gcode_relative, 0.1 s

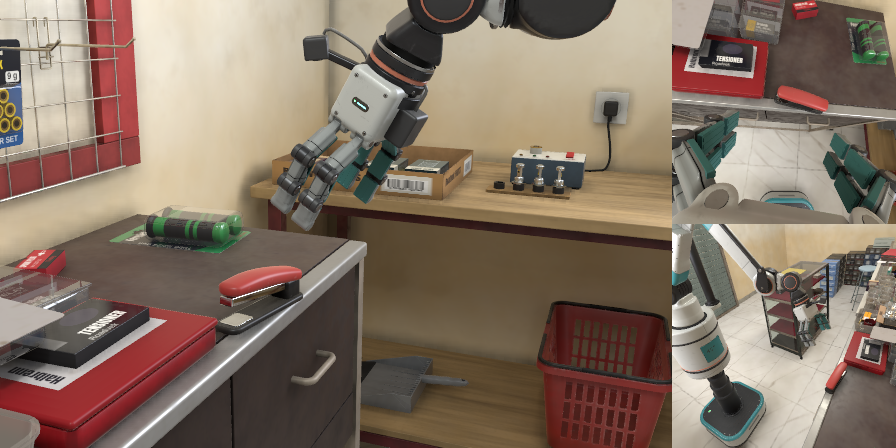R 703 158 1076, 49 -7 -87, -14 -99 0, 120. Camera 423 865 1261, 34 -90 -27, -94 -35 1

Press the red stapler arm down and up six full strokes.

M2
